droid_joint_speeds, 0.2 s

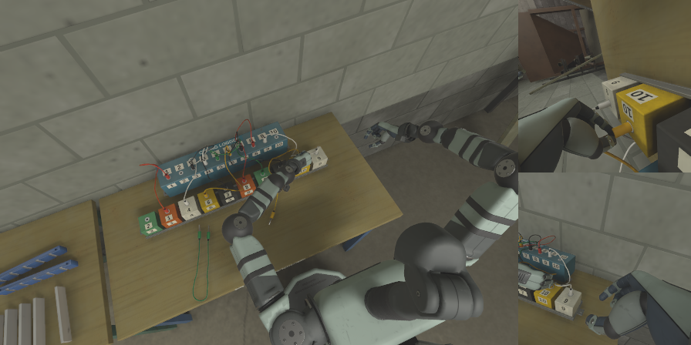R joints 164 26 -26 110 -30 -18 0, 505 -305 1069, 7 57 -82, 99 -13 -1, 16, tips 12 19 104, 13 59 105, 5 36 62, -8 34 56. L joints 92 12 68 76 10 6 -142, 631 -101 908, 77 -15 -62, 17 99 -2, 0, tips 9 -32 103, 14 -46 104, 5 -38 53, -8 -36 47. Torso joints 701. Base. Camera 119 223 1915, 45 -12 -89, -37 -93 -6

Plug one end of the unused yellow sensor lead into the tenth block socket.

[-0.02, 0.00, 0.02, -0.02, 0.00, -0.01, 0.01, 0.81, 0.000, 0.000, 0.000, 0.000, 0.000, 0.000, 0.000, 0.000, 0.000, 0.000, 0.000, 0.000, -0.07, 0.00, -0.01, -0.04, -0.04, 0.00, -0.05, 1.00, -0.002, -0.010, -0.005, -0.001, 0.010, -0.010, 0.000, 0.000, 0.000, 0.000, 0.000, 0.000, -0.002, 0.000, 0.000, 0.00]
